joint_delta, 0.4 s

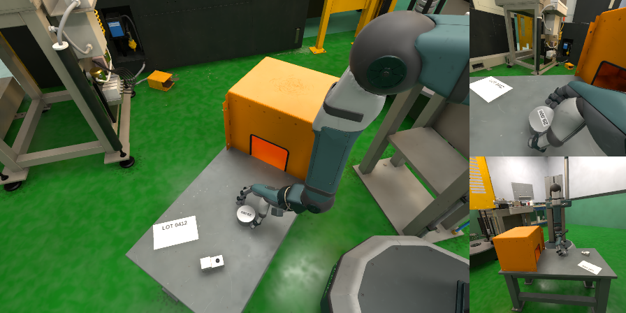R joints -3 87 96 -52 49, 585 65 29, 31 47 -82, 83 -56 -1, 70, tips 15 4 124, 21 89 125, 4 89 125. Torso joints 487. Camera 402 385 722, 36 -54 -76, -85 -52 -4

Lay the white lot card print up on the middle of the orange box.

R499517482500500486t500507500i500492500m500492500
